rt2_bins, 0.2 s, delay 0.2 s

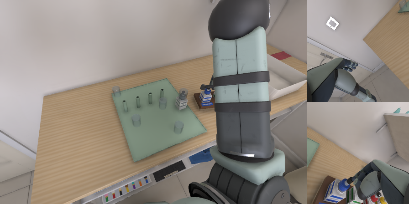R 401 -556 135, 28 -16 -95, 66 -69 31, 0, tips 18 37 68, 14 40 104, 5 37 63, -9 34 56. L 457 326 204, 0 0 -100, -100 0 0, 81, tips 13 10 103, 18 -89 104, 3 -89 105, -11 -90 102. Base. Head -33 48. Camera 119 -43 599, 56 -36 -75, -54 -84 0

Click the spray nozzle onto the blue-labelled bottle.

0 128 128 127 128 128 128 255 128 128 128 128 128 128 128 128 128 128 128 128 128 128 128 128 128 128 0 128 128 128 128 128 128 128 128 128 128 128 128 128 128 128 128 128
